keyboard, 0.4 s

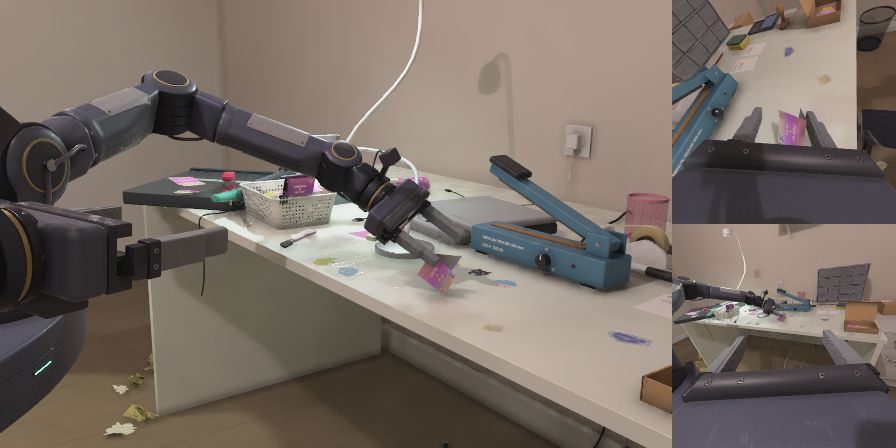R -144 135 545, 54 7 84, 84 2 -55, 110. L 173 296 1084, 75 51 -41, -63 40 -67, 62. Camera 1120, 0 23 97, 100 0 0

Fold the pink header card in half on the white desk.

L> a9 r6 k6 q15 j3
